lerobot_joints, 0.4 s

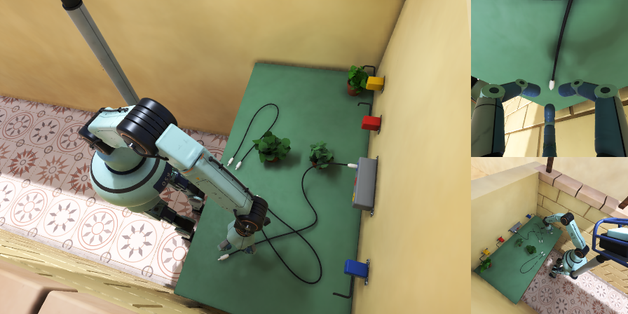R joints 15 45 92 -19 53 75, 457 -197 76, -28 -22 -94, 25 -96 15, 32, tips 0 -24 132, 21 12 133, -21 12 132. Torso joints 314. Base. Camera 651 -341 1043, -26 42 -87, 95 28 -15
{"j1.pos": 14.8, "j2.pos": 44.8, "j3.pos": 91.7, "j4.pos": -19.0, "j5.pos": 53.1, "j6.pos": 75.0, "grip.pos": 23, "thumb_x.pos": 0.0, "thumb_y.pos": -23.9, "thumb_z.pos": 132.1, "index_x.pos": 20.8, "index_y.pos": 11.7, "index_z.pos": 132.6, "middle_x.pos": -20.9, "middle_y.pos": 12.4, "middle_z.pos": 132.5, "t1.pos": 313.8, "forward.pos": 0.0, "left.pos": 0.0, "turn_left.pos": 0.0}

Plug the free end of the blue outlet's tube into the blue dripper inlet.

{"j1.pos": 16.3, "j2.pos": 47.6, "j3.pos": 90.4, "j4.pos": -21.3, "j5.pos": 55.3, "j6.pos": 84.5, "grip.pos": 23, "thumb_x.pos": 0.0, "thumb_y.pos": -23.9, "thumb_z.pos": 132.1, "index_x.pos": 21.0, "index_y.pos": 11.8, "index_z.pos": 132.7, "middle_x.pos": -20.9, "middle_y.pos": 12.0, "middle_z.pos": 131.8, "t1.pos": 313.8, "forward.pos": 0.0, "left.pos": 0.2, "turn_left.pos": 0.0}
